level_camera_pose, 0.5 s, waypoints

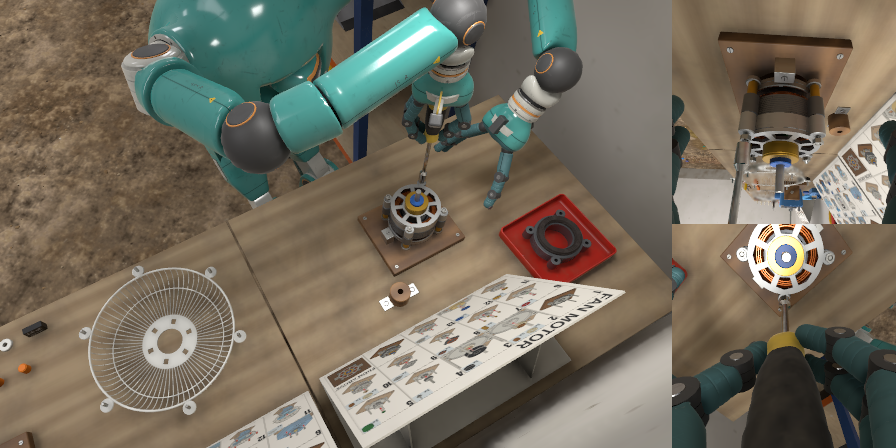R 145 674 530, 1 100 1, -98 1 20, 15, tips 0 -17 145, 12 15 146, -12 16 146. L 227 796 531, -50 82 -28, 49 -1 -87, 126, tips 0 75 146, 12 -74 147, -12 -74 147. Base. Camera 930, -2 88 47, 100 3 0
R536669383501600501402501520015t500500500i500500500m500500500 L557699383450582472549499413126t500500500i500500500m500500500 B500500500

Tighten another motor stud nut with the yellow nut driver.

R536670383501600501402501520000t500520491i500484493m500486494 Lt500501500i500501500m500501500
